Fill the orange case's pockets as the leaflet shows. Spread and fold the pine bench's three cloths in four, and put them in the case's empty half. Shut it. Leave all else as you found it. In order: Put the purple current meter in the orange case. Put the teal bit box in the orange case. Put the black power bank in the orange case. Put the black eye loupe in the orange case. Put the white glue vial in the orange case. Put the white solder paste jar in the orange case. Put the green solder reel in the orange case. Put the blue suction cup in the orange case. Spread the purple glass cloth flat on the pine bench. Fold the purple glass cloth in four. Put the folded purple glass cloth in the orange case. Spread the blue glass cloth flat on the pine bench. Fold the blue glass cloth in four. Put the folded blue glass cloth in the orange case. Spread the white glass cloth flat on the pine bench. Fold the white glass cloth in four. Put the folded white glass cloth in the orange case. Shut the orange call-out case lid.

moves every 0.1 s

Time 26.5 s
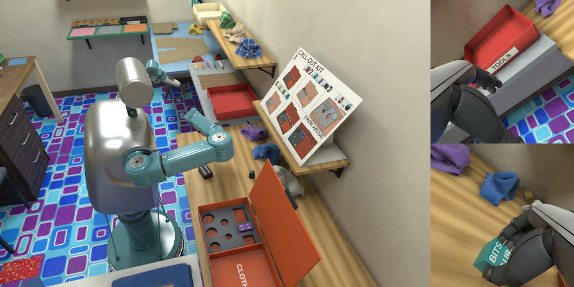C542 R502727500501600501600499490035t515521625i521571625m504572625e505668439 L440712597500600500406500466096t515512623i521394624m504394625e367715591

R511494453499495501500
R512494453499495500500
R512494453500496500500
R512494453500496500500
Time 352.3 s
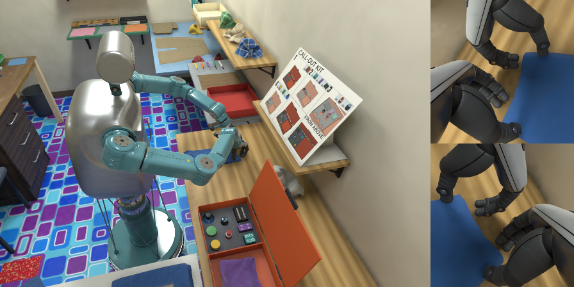C542 R529745504493600494575509565036t515522624i521573625m504572625e487684424 L522745526491600502404491527036t515479624i521428625m504428625e446683576

R500503500 L500502500
R500501500
hold
hold
R500501500 L500501500
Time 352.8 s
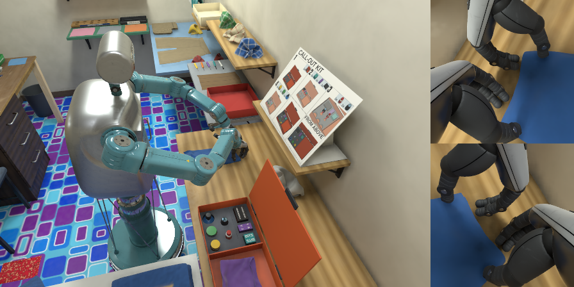C542 R529746504493600494575509565036t515522624i521573625m504572625e487684424 L522746526491600502404491527036t515479624i521428625m504428625e446683575

R500502500 L500502500
R500502500 L500503500
R499502500 L500503500
R499503500t500502500i500499500
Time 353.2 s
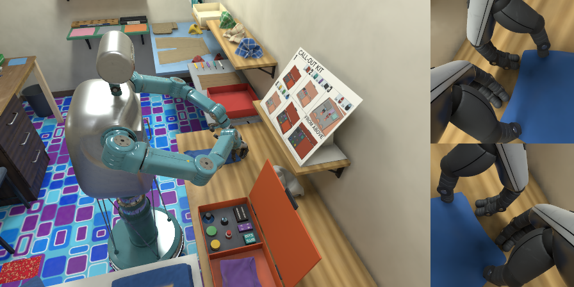C542 R529747504493600494575509565036t515522624i521573625m504572625e487685424 L522747526491600502404491527036t515479624i521428625m504428625e446684575

R500503500t500506499i500496499m500498499 Lt501495500i500503500m500502500
R500504500t500501500i500499500m500499500 Lt501488498i500507499m500504499
Rt500506499i500496499m500498500 Lt501482496i500512497m501506498
Rt501509498i500494499m500497500 L500502500i500510498m501506499
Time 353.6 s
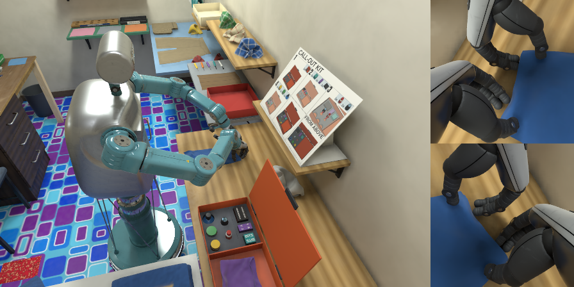C542 R529747505494600495575508565031t515525624i521571625m504571625e486685425 L522747526491600502404491527020t516468622i521435624m504432624e446684575

L500502500t499508502i500496501m500498501
Rt501512497i500491499m500495499 L500503500t499510503i500494502m500497501
Rt501512497i500491498m500494499 L499504500t500504502i500497502m500499501
R500503499t500508498i500494499 Lt501493499i500502500m500502500
